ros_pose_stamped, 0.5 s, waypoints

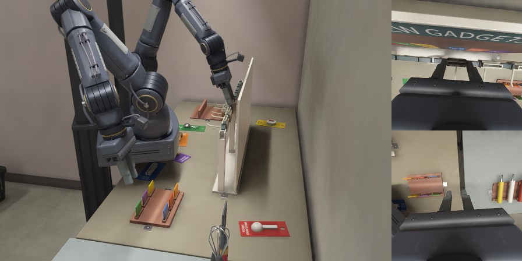R -27 -504 223, 23 -11 -97, -40 -91 0, 24. L 383 -72 267, 32 -14 -94, -41 -91 -1, 49. Base. Camera -27 -1351 717, 19 90 -40, 98 -21 0
right_pose: {position: {x: -0.0268, y: -0.5035, z: 0.2229}, orientation: {x: 0.970, y: -0.204, z: 0.127, w: 0.028}}
right_gripper: {position: 0.0238}
left_pose: {position: {x: 0.3826, y: -0.0717, z: 0.2669}, orientation: {x: 0.962, y: -0.208, z: 0.172, w: 0.034}}
left_gripper: {position: 0.0494}
base: {forward: 0.0000, left: 0.0000, turn_left: 0.000}

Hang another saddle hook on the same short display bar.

right_pose: {position: {x: -0.0269, y: -0.5036, z: 0.2228}, orientation: {x: 0.970, y: -0.204, z: 0.127, w: 0.029}}
left_pose: {position: {x: 0.3825, y: -0.0715, z: 0.2671}, orientation: {x: 0.962, y: -0.209, z: 0.171, w: 0.034}}
left_gripper: {position: 0.0594}
base: {forward: 0.0001, left: -0.0001, turn_left: 0.000}
